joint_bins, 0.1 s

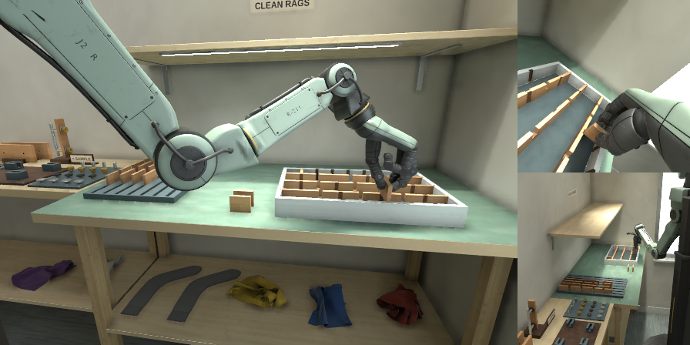R joints -3 27 91 -19 -81 29, 750 -19 92, 7 0 -100, 87 -48 6, 4, tips 19 46 149, 31 69 150, 8 68 150, -13 45 71. Torso joints 620. Base. Camera 255 -464 295, 35 89 -28, 93 -37 -2

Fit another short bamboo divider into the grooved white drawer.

126 129 125 125 127 128 0 128 128 128 128 128 128 128 128 128 128 128 128 128 128 128 128
